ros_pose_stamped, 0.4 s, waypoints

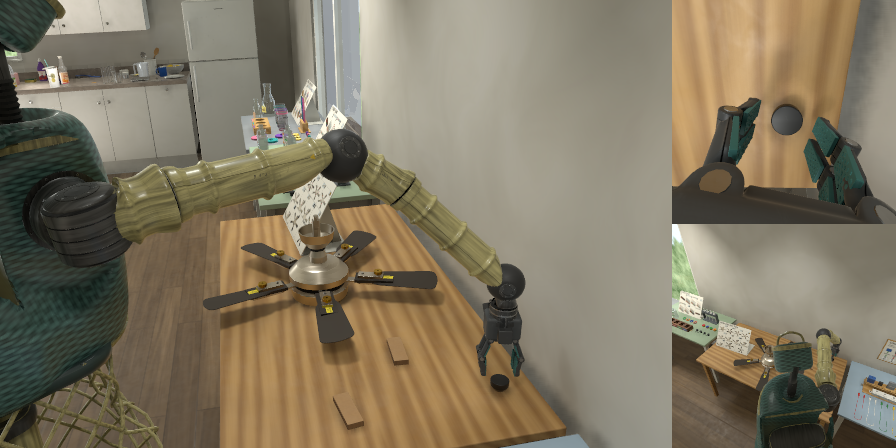R 807 -649 828, 0 0 -100, 63 -78 0, 66. Base. Camera -285 -1203 1708, 65 66 -39, 70 -72 -4
pose: {position: {x: 0.8075, y: -0.6485, z: 0.8284}, orientation: {x: 0.942, y: 0.335, z: 0.000, w: 0.000}}
gripper: {position: 0.0661}
base: {forward: 0.0000, left: 0.0000, turn_left: 0.000}

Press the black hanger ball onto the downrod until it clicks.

pose: {position: {x: 0.8085, y: -0.6554, z: 0.7818}, orientation: {x: 0.942, y: 0.335, z: 0.000, w: 0.000}}
